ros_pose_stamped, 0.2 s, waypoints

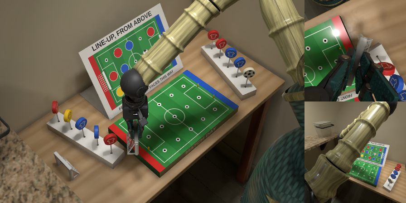R 636 -44 189, 0 1 -100, 74 67 1, 13. Camera 10 685 1462, 39 -52 -76, -79 -61 0
pose: {position: {x: 0.6364, y: -0.0443, z: 0.1890}, orientation: {x: 0.406, y: 0.914, z: 0.004, w: 0.000}}
gripper: {position: 0.0125}

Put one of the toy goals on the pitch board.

pose: {position: {x: 0.6468, y: -0.0693, z: 0.1876}, orientation: {x: 0.285, y: 0.958, z: 0.003, w: 0.001}}
gripper: {position: 0.0084}
